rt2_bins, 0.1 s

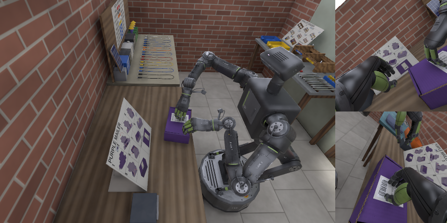R 468 -66 91, 7 0 -100, 28 96 3, 30, tips 14 24 125, 21 69 126, 4 70 126, -12 70 121, -27 71 109. L 464 117 167, 53 -9 -84, -83 12 -54, 16, tips 15 -31 124, 21 -62 126, 4 -62 125, -13 -63 121, -27 -65 109. Base. Camera 610 758 905, -4 -73 -68, -100 1 4

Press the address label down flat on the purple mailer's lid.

0 129 128 131 128 128 128 175 128 128 128 128 128 128 128 128 128 128 128 128 128 128 128 128 128 128 128 128 128 212 128 128 128 128 128 128 128 128 128 128 128 128 128 128 128 128 128 128
